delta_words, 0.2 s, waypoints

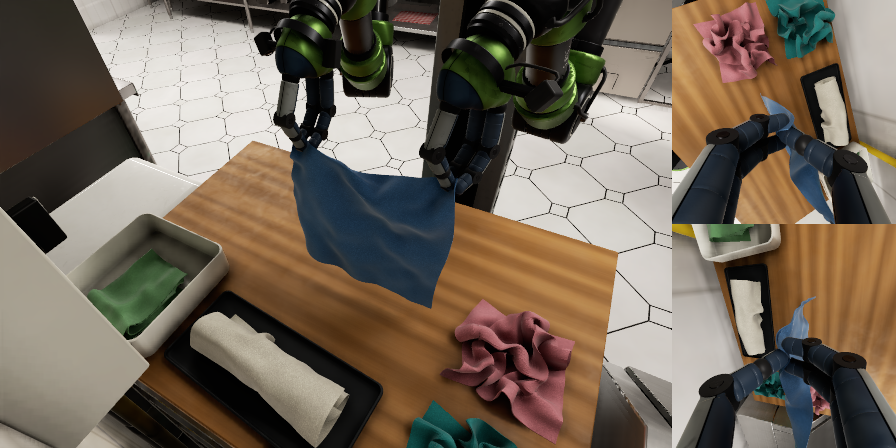R -68 314 459, -15 95 -27, 51 31 80, 0, tips 0 -5 141, 12 6 144, -12 6 144. L 111 312 358, -17 95 -28, -83 -29 -48, 0, tips 0 4 141, 12 -4 144, -12 -3 144. Base. Camera 600, -5 72 69, 100 7 0

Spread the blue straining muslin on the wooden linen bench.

R left 40 up 3 near 25 tipnear 1 cw 1 tipleft 1t500516491i500485493m500485493 L left 40 up 4 near 24 tipnear 1 cw 1t500484490i500514493m500514493 B500501500
